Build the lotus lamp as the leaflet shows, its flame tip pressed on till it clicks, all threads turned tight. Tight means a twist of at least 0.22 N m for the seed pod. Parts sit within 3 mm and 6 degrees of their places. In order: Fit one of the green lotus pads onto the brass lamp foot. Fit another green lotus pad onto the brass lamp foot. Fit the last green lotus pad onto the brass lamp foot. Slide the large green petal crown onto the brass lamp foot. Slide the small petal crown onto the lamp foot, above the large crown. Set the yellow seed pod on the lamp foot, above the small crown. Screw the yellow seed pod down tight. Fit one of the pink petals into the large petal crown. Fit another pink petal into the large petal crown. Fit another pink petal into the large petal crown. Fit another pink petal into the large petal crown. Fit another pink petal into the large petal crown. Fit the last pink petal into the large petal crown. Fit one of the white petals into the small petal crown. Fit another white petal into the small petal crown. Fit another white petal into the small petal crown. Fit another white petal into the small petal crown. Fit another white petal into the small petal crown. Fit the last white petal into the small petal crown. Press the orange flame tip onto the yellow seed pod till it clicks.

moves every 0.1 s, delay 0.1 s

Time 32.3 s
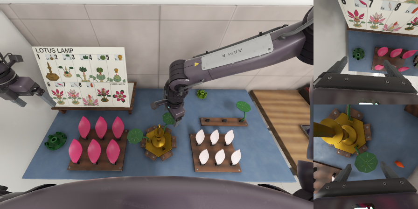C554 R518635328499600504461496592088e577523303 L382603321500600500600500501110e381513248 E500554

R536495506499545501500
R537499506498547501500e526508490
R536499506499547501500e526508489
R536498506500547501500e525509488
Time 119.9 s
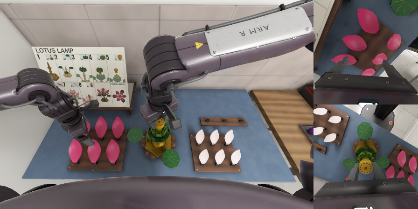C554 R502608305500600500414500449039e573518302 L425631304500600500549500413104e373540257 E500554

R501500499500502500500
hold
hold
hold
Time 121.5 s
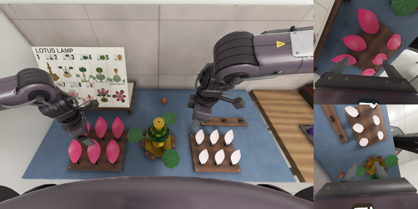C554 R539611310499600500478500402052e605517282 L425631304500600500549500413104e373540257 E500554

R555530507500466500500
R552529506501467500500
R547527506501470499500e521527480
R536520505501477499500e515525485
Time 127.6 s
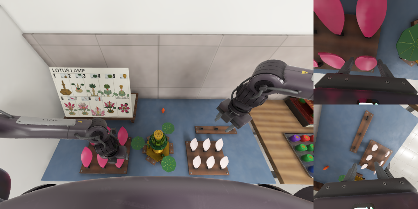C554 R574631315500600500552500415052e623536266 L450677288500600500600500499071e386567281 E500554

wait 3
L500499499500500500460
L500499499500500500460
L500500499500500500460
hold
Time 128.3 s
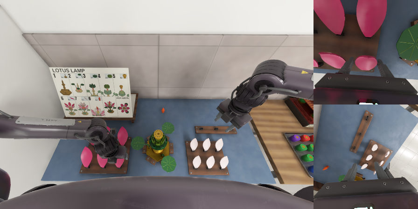C554 R574631315500600500552500415052e623536266 L450677288500600500600500500071e386567281 E500554

hold
L499499499500500500460
L499499499500500500490
L500500499500500500490
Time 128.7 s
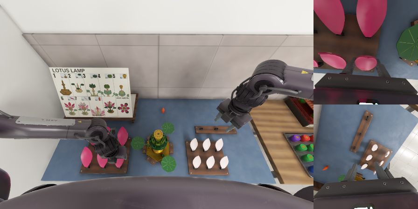C554 R574631315500600500552500415052e623536266 L450677288501600500600499500058e386567281 E500554

L500495499500500500490
L500487499
L501475500500501500500
L504464500500503500500
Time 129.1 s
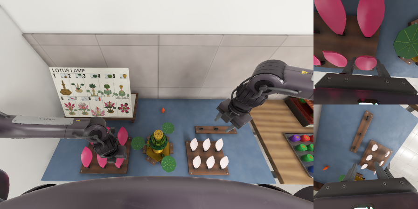C554 R574631315500600500552500415052e623536266 L450671289501600500600499499058e385565280 E500554

L515457502500510500500
L531456506500519500500e524482530
L543458508500526500500
L548459509500530500500e543475541
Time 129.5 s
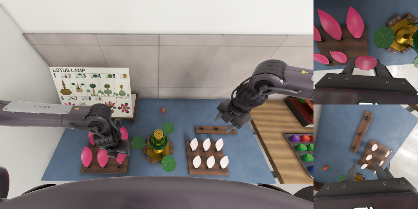C554 R574631315500600500552500415052e624536266 L462652291501600500596499473058e393557291 E500554

Re499498502 L549460509500531500500e549464537
L548461508500530499500e551455529
L548461508500530499500e548457520
L547462508501530499500e546460512
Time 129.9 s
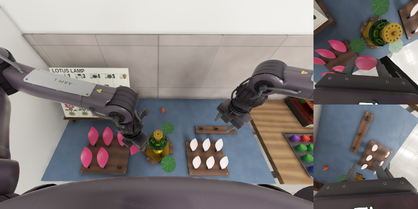C554 R574632315500600500552500415052e623536266 L481637295502600500577499436058e409544302 E500554

L547462509501531498500e543464505
L548462510501531498500
L550470510501532499500
L553483510501534499500
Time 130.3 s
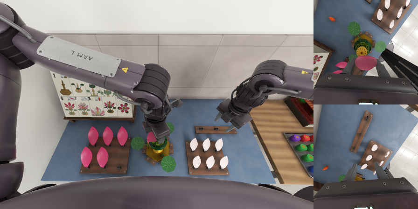C554 R574631315500600500552500415052e623536266 L503620300503600500539499408058e428528305 E500554

L548505509501530499500e545498502
L533530506501521499500e537511503
L517539503501512499500e523519505
L505532501501505499500e513517504
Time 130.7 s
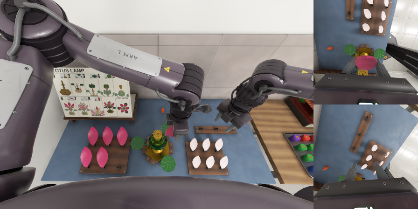C554 R574631315500600500552500415052e622536266 L520626303503600499500499400058e448527306 E500554

L499520499
L498508498500500499500
hold
L499500499
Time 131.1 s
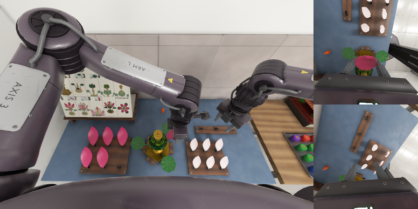C554 R574631315500600500552500415052e623536266 L522634304504600499498499400058e452532307 E500554

hold
hold
hold
hold
hold
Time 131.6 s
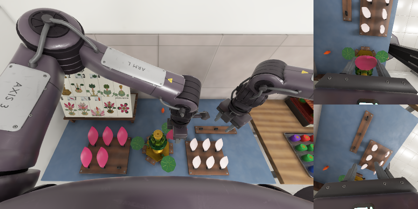C554 R574631315500600500552500415052e623536266 L522634304504600499498499400058e452532308 E500554

L498499499
hold
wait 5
L498505498501501500500
L498512497501501501500
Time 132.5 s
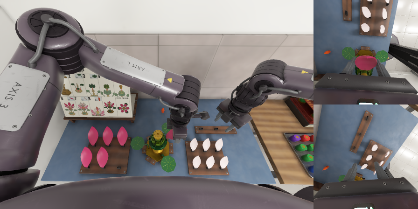C554 R574631315500600500552500415052e623536266 L521634304504600500498500400058e451532308 E500554

L498515497500501501500
L498516498
L498515499
L499512499
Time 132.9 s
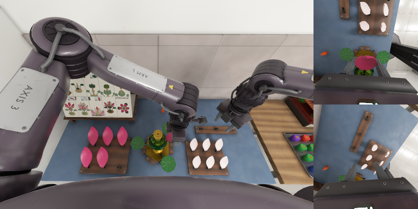C554 R574631315500600500552500415052e623536266 L521642303503600500496500400058e453537308 E500554

L499510499
L498509499
L499505499
hold
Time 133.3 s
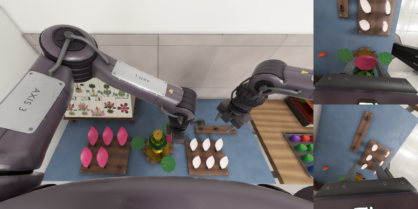C554 R574631315500600500552500415052e623536266 L521646303503600500496500400058e454539309 E500554

hold
L498500499500500500513
hold
hold
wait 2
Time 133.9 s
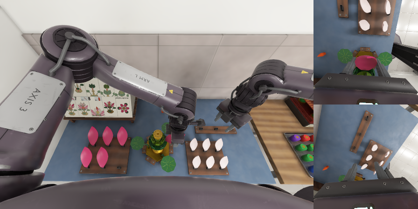C554 R574631315500600500552500415052e622536266 L521646303503600500496500400071e454539309 E500554

hold
L500494499
L499486498
L494475499500497500500
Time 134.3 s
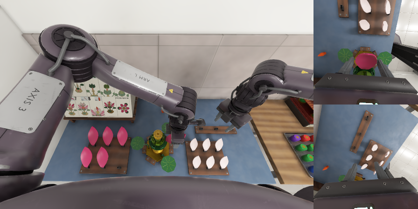C554 R574631315500600500552500415052e623536266 L521644303503600500496500400071e454539308 E500554

L486464501500492500500e480478498
L473463505500484500500e469478497
L457471507500474501500e456486497
L447479509499467501500e448493495
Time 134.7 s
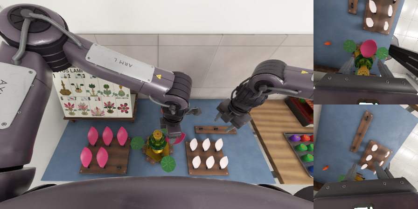C554 R574631315500600500552500415052e622536266 L509629305503600501521500402071e439530307 E500554

L444485510499465500500e445497491
L444495510499464501500
L445506510499464501500
L448519509499467501500
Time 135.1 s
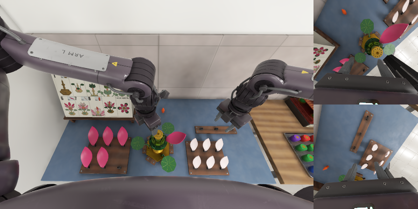C554 R574631315500600500552500415052e623536266 L485626310502600500569499428071e415531302 E500554

L452530508499470501500e465520488
L455536508500471501500e470520488
L456537508500472501500e473521487
L457538507500473501500e474523486
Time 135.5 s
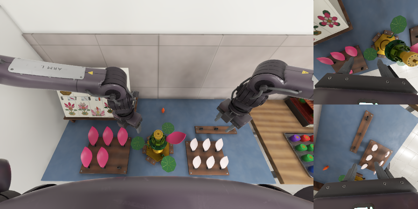C554 R574631315500600500552500415052e623536266 L467639314501600500592499461071e404538298 E500554

L459540507501474500500
L466544506501479500500e481532488
L477549503500486500500
L488547501500493500500
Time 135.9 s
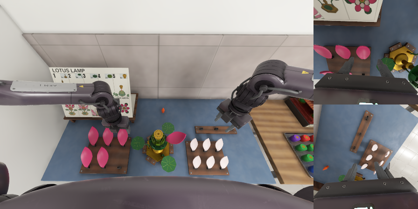C554 R574631315500600500552500415052e624536266 L451662317500600500600500498071e393553291 E500554

L497538501
L501529499
L501520499
L500512499
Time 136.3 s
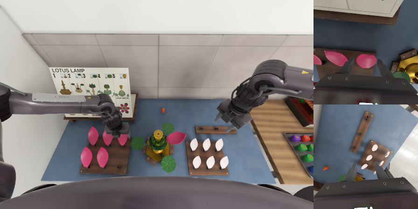C554 R574631315500600500552500415052e623536266 L450676317500600500600500499071e395561292 E500554

hold
hold
hold
hold
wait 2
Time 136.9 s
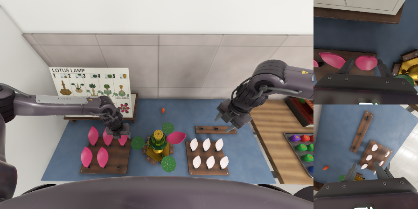C554 R574631315500600500552500415052e623536266 L450677317500600500600500499071e396562292 E500554

hold
L501500499
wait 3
L499499499500500500460
L499499499500500500460
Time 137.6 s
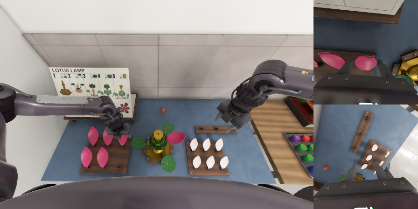C554 R574631315500600500552500415052e623536266 L450677317500600500600500499071e396562292 E500554

L500499499500500500460
L500499499500500500460
L500500500500500500490
L500500500500500500490
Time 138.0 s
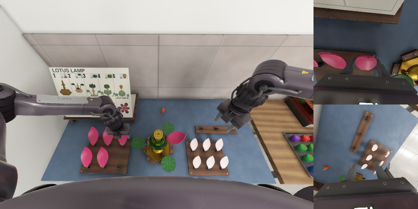C554 R574631315500600500552500415052e623536266 L450677317500600500600500499058e396562292 E500554

L500495499501500500490
L500488499
L500479500
L502469499
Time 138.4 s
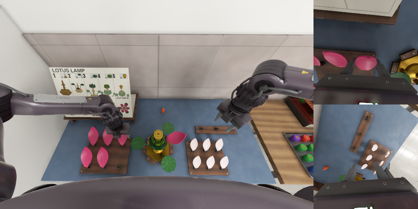C554 R574631315500600500552500415052e623536266 L450672317500600501600500499058e395559291 E500554

L509462498499503500500
L522458500500508500500
L533458502501513500500
Re499499502 L540461502501515500500e526481520
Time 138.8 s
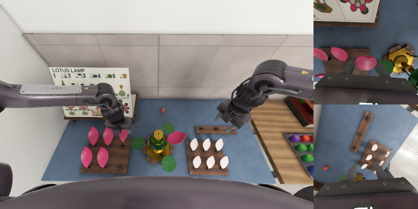C554 R574631315500600500552500415052e624536266 L459654318501600502599499488058e397552294 E500554

L543463502501515500500e531481521
L543463502501515500500e532481519
L542463501501516500500e532477516
L542463501501516499500e536470513
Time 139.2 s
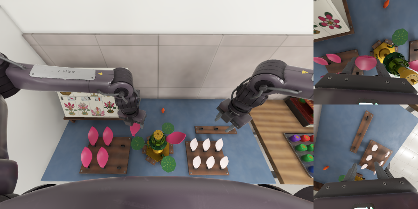C554 R574631315500600500552500415052e623535266 L476640319501600503595500468058e406546300 E500554

L542463502501514499500e539468510
L542462502501512500500e540465506
L544469502501509500500e542473504
L547480502e544488505
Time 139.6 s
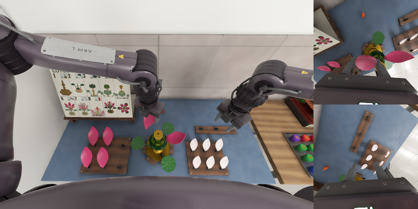C554 R574631315500600500552500415052e623536266 L498622321502600504585501448058e428528305 E500554

L541500502500501500500e541503507
L529523502e532516508
L516533501e522519506
L506527500
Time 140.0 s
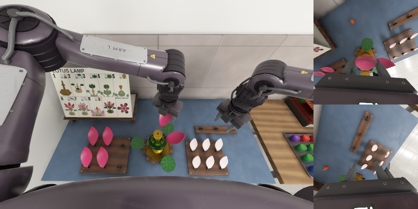C554 R574631315500600500552500415052e622535266 L511628322501600504585501447058e440531308 E500554

L501516499
L499506498
hold
hold
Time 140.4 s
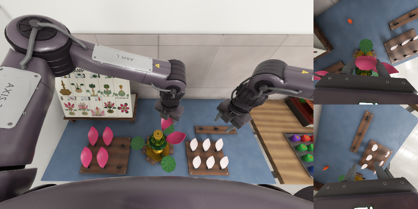C554 R574631315500600500552500415052e623535266 L512633322502600504585501447058e443535309 E500554

hold
hold
hold
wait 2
L498499498
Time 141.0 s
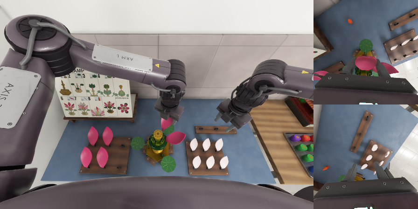C554 R574631315500600500552500415052e623535266 L512633322502600504585501447058e443535309 E500554

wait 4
L499500499
hold
hold
hold
L498505498
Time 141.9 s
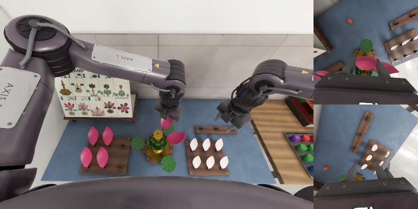C554 R574631315500600500552500415052e623535266 L512633322502600504585501447058e443535309 E500554

L498512497499501500500
L498516498
L498516499
L498515498
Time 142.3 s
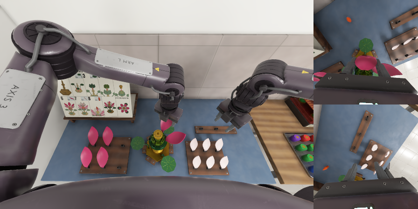C554 R574631315500600500552500415052e623535266 L512639322502600503584500446058e444539309 E500554

L499513498
L499511499
L499509499
hold
